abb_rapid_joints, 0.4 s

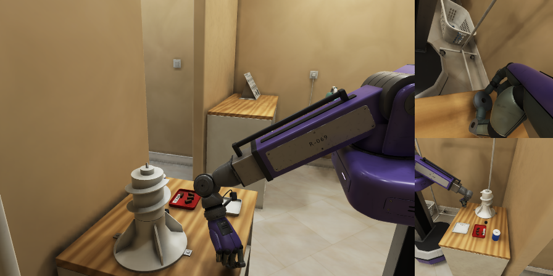R joints -9 58 47 29 -83 -137, 402 136 20, 0 0 -100, -72 69 0, 9, tips 18 26 104, 17 69 106, 6 32 73, -8 29 66, -17 31 58. Torso joints 700. Camera 304 723 584, 27 -91 -30, -96 -29 2
MoveAbsJ [-8.9,58.1,46.9,28.8,-83.4,-137.1], vmax, fine, tool0;
g_MoveTo 9.2;
Set_thumb [17.6,26.4,104.2];
Set_index [17.3,68.9,105.5];
Set_middle [6.5,32.3,72.8];
Set_ring [-8.3,29.3,66.2];
Set_little [-17.1,31.3,58.5];
Set_torso [699.7];

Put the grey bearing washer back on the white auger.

MoveAbsJ [-8.1,60.5,44.4,30.5,-84.2,-132.4], vmax, fine, tool0;
g_MoveTo 0.0;
Set_thumb [17.4,30.0,102.2];
Set_index [17.8,64.6,104.0];
Set_middle [6.4,32.3,72.6];
Set_ring [-8.7,29.6,64.6];
Set_little [-16.4,31.4,59.4];
